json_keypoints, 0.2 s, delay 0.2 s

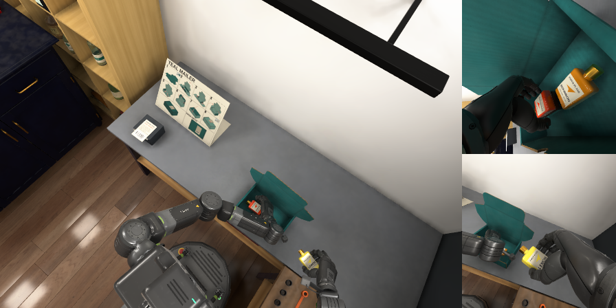R 422 -248 330, 2 32 -95, 99 15 7, 43, tips 15 18 124, 21 77 125, 4 74 125, -12 71 122, -27 72 110. L 498 32 44, -16 55 -82, -95 -32 -3, 60, tips 15 -9 124, 21 -84 125, 4 -85 125, -12 -85 121, -27 -87 109. Base. Camera 125 -14 1374, 33 24 -91, 73 -68 8
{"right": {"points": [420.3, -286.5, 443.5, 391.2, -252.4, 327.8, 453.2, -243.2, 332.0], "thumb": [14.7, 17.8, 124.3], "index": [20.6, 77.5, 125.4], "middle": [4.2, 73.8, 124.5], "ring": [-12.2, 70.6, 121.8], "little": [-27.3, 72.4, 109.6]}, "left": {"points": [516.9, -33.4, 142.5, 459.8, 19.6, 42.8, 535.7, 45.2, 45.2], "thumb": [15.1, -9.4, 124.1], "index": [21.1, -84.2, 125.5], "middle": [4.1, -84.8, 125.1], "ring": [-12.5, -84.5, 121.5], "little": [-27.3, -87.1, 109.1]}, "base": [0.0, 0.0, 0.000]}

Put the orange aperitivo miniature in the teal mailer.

{"right": {"points": [420.2, -286.9, 443.7, 398.4, -251.7, 328.5, 445.9, -244.7, 331.7], "thumb": [16.2, 33.1, 121.9], "index": [21.0, 66.6, 123.5], "middle": [3.9, 69.1, 123.0], "ring": [-12.2, 71.1, 121.7], "little": [-27.3, 72.9, 109.6]}, "left": {"points": [515.1, -22.6, 174.5, 459.2, 20.6, 69.4, 535.8, 46.7, 70.6], "thumb": [15.1, -9.1, 124.1], "index": [21.1, -84.4, 125.5], "middle": [4.1, -84.6, 125.5], "ring": [-12.4, -85.2, 121.5]}, "base": [0.1, -0.1, 0.000]}
